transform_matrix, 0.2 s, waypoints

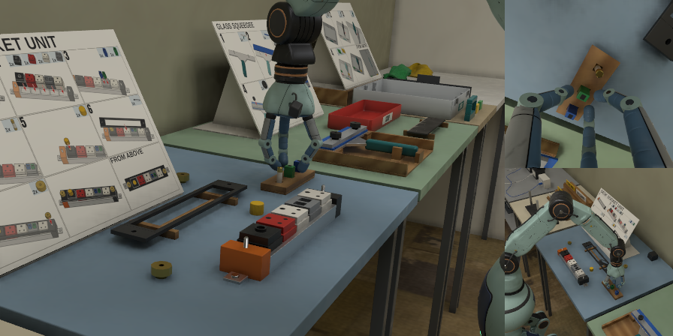R 442 -212 840, 0 0 -100, 100 1 0, 30, tips 0 -34 147, 15 9 147, -15 9 146. Base. Camera -12 868 1145, 42 -87 -26, -89 -45 6
matrix: -0.009 1.000 -0.004 0.442 1.000 0.009 -0.003 -0.212 -0.003 -0.004 -1.000 0.840; gripper: 0.030; thumb: 0.000 -0.034 0.147; index: 0.015 0.009 0.147; middle: -0.015 0.009 0.146
base: 0.000 0.000 0.000

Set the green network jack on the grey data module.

matrix: -0.008 1.000 0.001 0.442 1.000 0.008 -0.007 -0.212 -0.007 0.001 -1.000 0.834
